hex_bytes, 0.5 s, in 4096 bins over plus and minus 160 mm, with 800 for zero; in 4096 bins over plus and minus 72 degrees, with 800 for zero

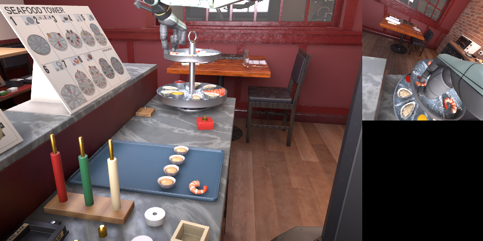R -45 159 1229, -8 98 16, 69 -6 72, 5, tips 19 39 149, 21 74 151, 8 52 86, -13 49 77. Base. Camera 404, 0 36 93, 100 0 0

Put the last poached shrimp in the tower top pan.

8167FF772800800800F5D8008008008017FD7F3801809822801801812800800800
